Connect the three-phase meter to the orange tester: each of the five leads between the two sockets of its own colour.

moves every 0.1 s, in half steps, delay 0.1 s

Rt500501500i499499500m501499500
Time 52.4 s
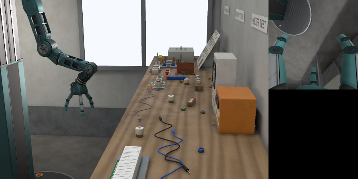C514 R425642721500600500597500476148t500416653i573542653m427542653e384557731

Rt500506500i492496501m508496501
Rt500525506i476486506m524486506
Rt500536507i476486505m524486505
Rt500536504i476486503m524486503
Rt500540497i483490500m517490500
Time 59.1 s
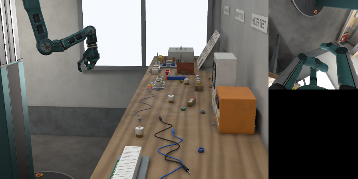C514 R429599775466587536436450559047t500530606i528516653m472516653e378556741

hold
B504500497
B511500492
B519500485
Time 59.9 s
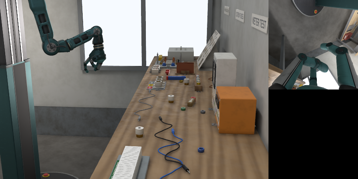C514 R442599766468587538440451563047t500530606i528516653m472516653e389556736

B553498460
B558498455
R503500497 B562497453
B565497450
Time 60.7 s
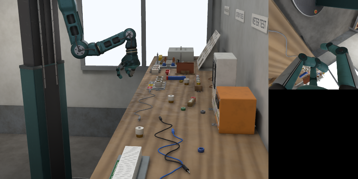C514 R494599719480587545460450577047t500530606i528516653m472516653e435556705

B570496449
B567496450
B565497452
B562497455
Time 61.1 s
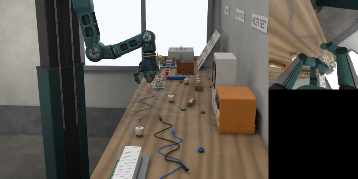C514 R518599685487587548473450582047t500530606i528516653m472516653e457556681

B558497456
B552497460
B546498466
B540498472
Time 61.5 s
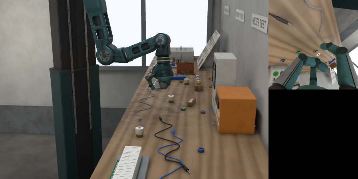C514 R533599654494587549484450585047t500530606i528516653m472516653e472556658

B533499476
B526499482
B519499487
B511499492
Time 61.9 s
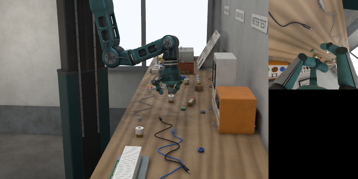C514 R540599635498587550491450586047t500530606i528516653m472516653e480556644

hold
hold
R498498506
hold
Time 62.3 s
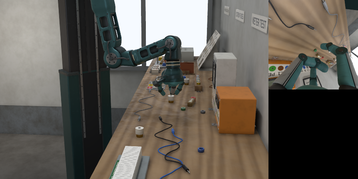C514 R541599632498587550492450586047t500530606i528516653m472516653e481556641

hold
hold
hold
hold
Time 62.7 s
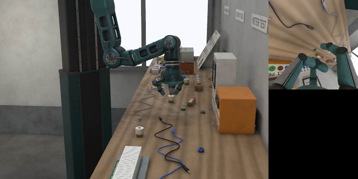C514 R541599632498587550492450587047t500530606i528516653m472516653e481556642

hold
hold
R488516502
R476534501
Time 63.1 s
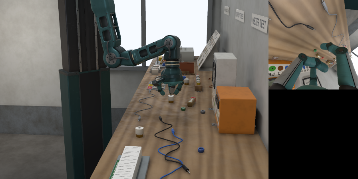C514 R541599632499587550492451587047t500530606i528516653m472516653e481556641

R464552505501500503500
R457560506500500504500
R458556507
R468544504499498502500
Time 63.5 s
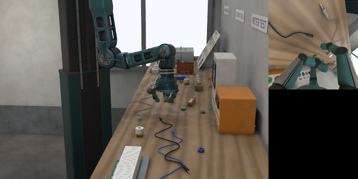C514 R534609633497587550493450586047t500530606i528516653m471516653e474557644

R480528503
R491516501
hold
R500502500
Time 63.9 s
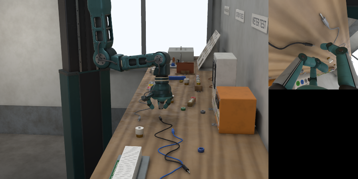C514 R529616634496587550493450586047t500530606i528516653m471516653e469558646

hold
hold
hold
Ri491495500m509495500
Ri490494500m510494500
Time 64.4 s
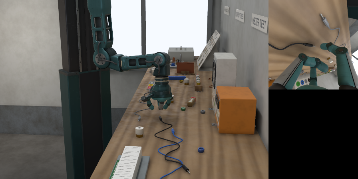C514 R529616634496587550493450586047t500530606i528516653m472516653e469558646

hold
hold
hold
hold
